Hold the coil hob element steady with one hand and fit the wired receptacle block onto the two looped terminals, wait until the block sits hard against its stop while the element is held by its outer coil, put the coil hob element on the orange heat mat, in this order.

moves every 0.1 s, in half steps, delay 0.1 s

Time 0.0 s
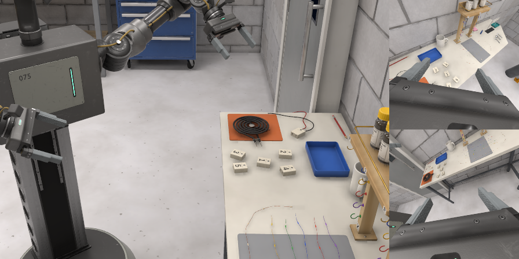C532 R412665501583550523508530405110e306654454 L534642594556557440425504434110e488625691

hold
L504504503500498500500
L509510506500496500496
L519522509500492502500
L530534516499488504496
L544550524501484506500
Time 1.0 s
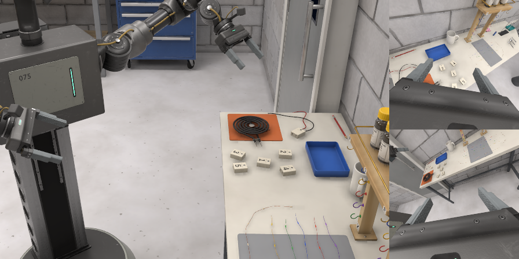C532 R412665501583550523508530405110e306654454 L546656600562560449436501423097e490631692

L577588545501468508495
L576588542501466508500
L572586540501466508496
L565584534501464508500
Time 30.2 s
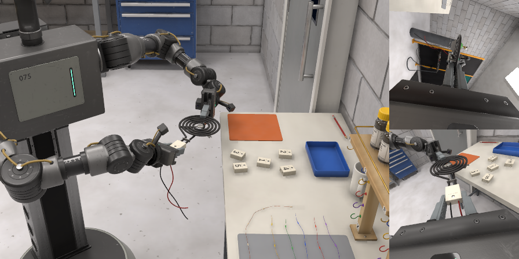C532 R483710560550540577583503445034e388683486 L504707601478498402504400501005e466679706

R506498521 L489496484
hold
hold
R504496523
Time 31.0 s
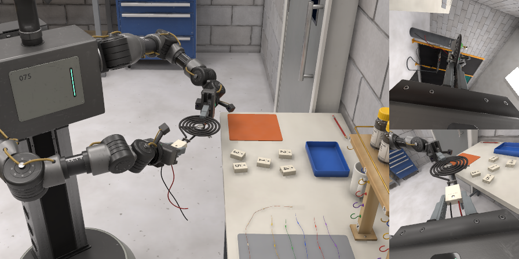C532 R484710560549539578584503445034e389682487 L504707601478498403504400501005e466679706

hold
hold
hold
hold
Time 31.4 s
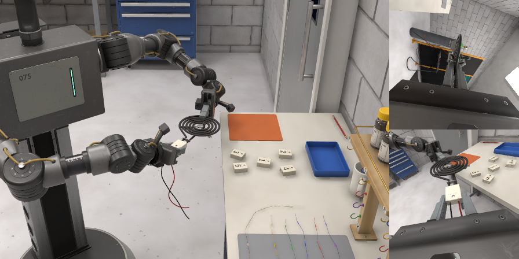C532 R484710561549539578584503445034e389682487 L504707601478498403504400501005e466679706

hold
hold
hold
hold
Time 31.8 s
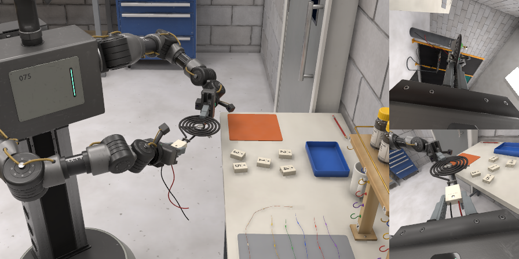C532 R484710560549539578584503445034e389682487 L504707601478498403504400501005e466679706

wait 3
R503496519 L490496486
R501496516 L492496488
R498496512 L496496491
R495498505 L497496495
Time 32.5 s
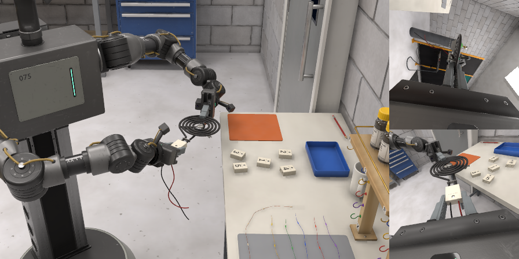C532 R483710561549539578584503445034e389682487 L504707601478498403504400501005e466679706

R492498501 L498496498
R493498495 L500498500
R493498493
R493500493
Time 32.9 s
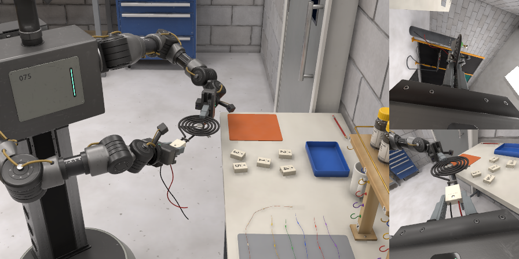C532 R483709561550538578584502446034e388683486 L504707601476498403504400501005e467678705

R495500495
R498500498
R500500500
R502500502
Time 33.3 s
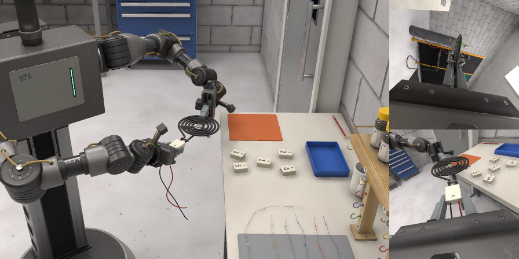C532 R482709561549538578584502446034e388683486 L504707600476498403504400501005e467679705

R502500502
hold
hold
hold
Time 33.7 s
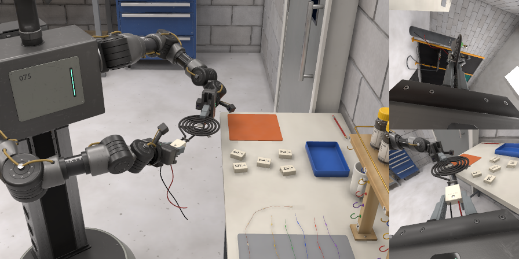C532 R483710561549538578584503446034e388683486 L504707601476498403504400501005e467678705

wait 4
R500498502500500500504
hold
R500498500500500500524
R498498500
R495498495500500500512
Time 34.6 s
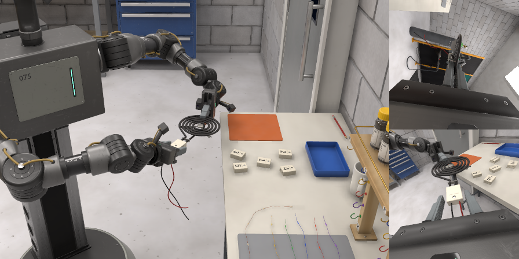C532 R483709561549539578584503446055e389683487 L504707601477498403504400501005e467679705

R489494484
R483488472
R471480460
R460476452 L502496502
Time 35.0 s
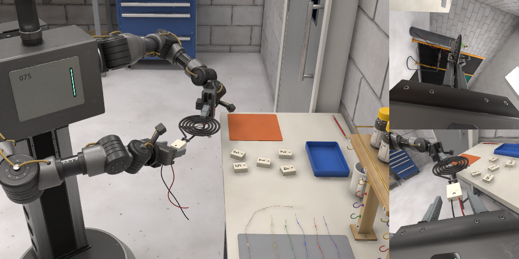C532 R481708558549539578584503446060e387682484 L504707601477498403504400501005e467679705

R452476449 L510496512498496500500e491504503
R451480455 L522496524500492500500e482502507
R459486466 L541496544502484500500e474498511
R471492481500500500500 L556494561502478500500e469496513
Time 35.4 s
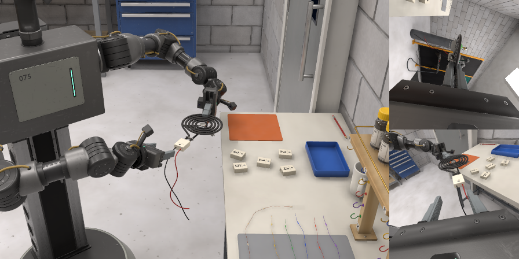C532 R472704548549539578584502446060e378681476 L507707604480499402503400500005e465678706

R485496491 L570492576502474500500e469494513
L574494583504472499500e474494511
L578496583504472499500e478498508
L578500583504472499500e483500505
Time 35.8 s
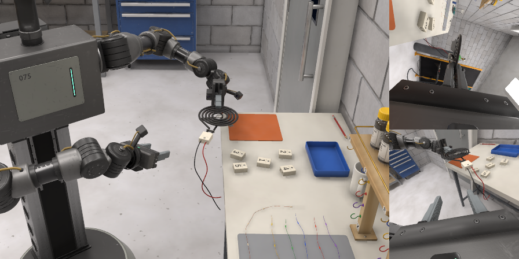C532 R469703547549539578584502446060e374680473 L521706619498503400503400497005e460676709

L576504583504472499500e491504503
L576510583504470499500e494504501
R498500500 L576514583504470499500e500510498
L575518581504472499500e505512495
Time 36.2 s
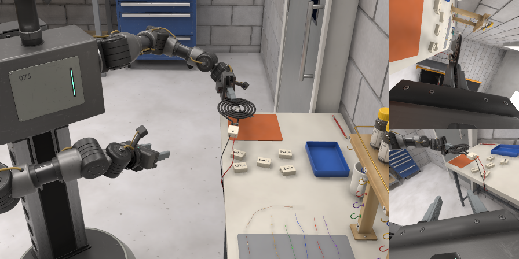C532 R469703547549539578584502446060e375680473 L536708635517507402503400493005e458676709

L568522575504474499500
L558528563504478501500
L541538544504484501500
L526548527506492501500
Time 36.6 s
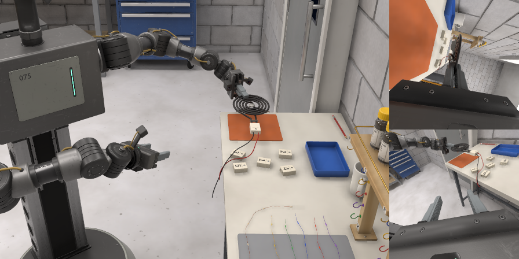C532 R469703547549539578584502446060e374680473 L549713649533511406505401490005e459677709

L510552510506496501500
L504550503506498501500
L498542500
L498532500
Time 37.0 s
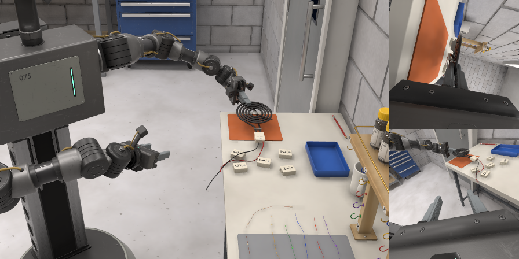C532 R469703547549539578584502446060e374680473 L551723651535516408506401485005e462679707

L498518500
L500510500500500500500
hold
hold
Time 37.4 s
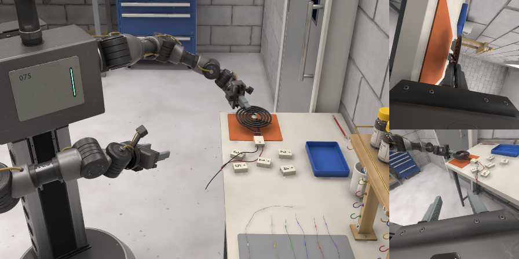C532 R469703547549539578584502446060e374680473 L551727651535515408506401486005e464682706

hold
hold
L498500498504500501517
L499502496506500501500
L501502496506500501532
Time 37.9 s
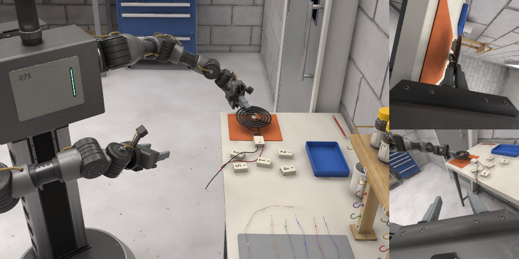C532 R469703547549539578584502446060e374680473 L551727651535517408506401485013e464682706

L501500496504500501500
L501500496504500501519
L501502496506500501500
L501502496506502501513
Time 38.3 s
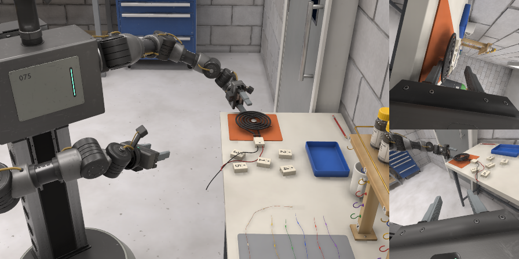C532 R469703547549539578584502446060e374680473 L552727650535520408507402481054e464680706

hold
L498500498502500502500
L498500502
L495500507
